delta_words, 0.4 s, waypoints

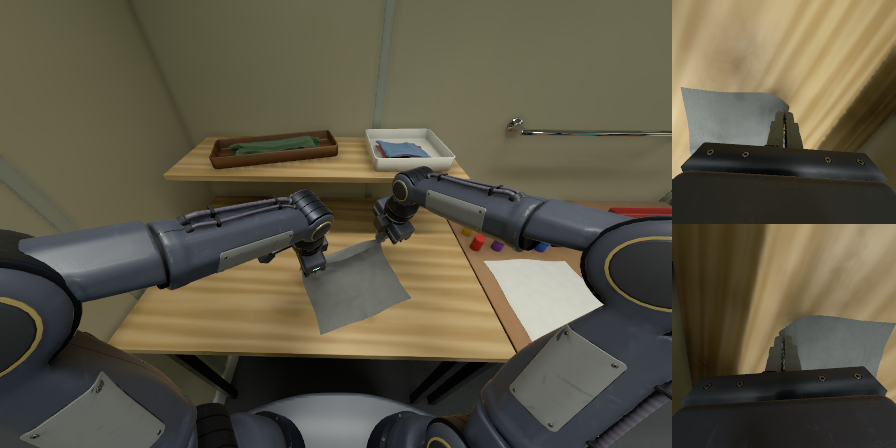R 128 460 450, -14 95 28, 41 31 -86, 2. L -77 458 355, -13 95 28, -41 -31 86, 2. Base. Head 0 42. Camera 549, 0 67 74, 100 0 0

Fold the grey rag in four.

R left 8 down 18 away 17 tipaway 3 tipleft 1 open 2 L left 9 down 19 away 17 tipaway 2 tipleft 1 open 2 B500500500 E500500
